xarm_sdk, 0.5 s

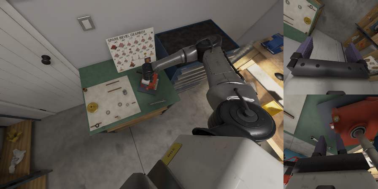R 434 -328 953, 0 0 -100, 44 -90 0, 29. L 486 395 1432, 0 0 -100, 0 100 0, 94. Base. Head -45 68. Camera 200 -40 1627, 26 -26 -93, -71 -71 0
right.set_servo_cartesian([434.2, -327.7, 952.6, 179.8, 0.0, 26.3])
right.set_gripper_position(263)
left.set_servo_cartesian([486.5, 395.0, 1432.3, -180.0, 0.0, -180.0])
left.set_gripper_position(850)
base.move(0.0, 0.0, 0.0)
head.move(-44.9, 68.0)

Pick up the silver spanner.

right.set_servo_cartesian([408.4, -327.5, 946.6, 180.0, 0.1, 61.8])
left.set_servo_cartesian([486.3, 394.7, 1432.6, -180.0, 0.0, -180.0])
base.move(0.0, -0.1, 0.0)
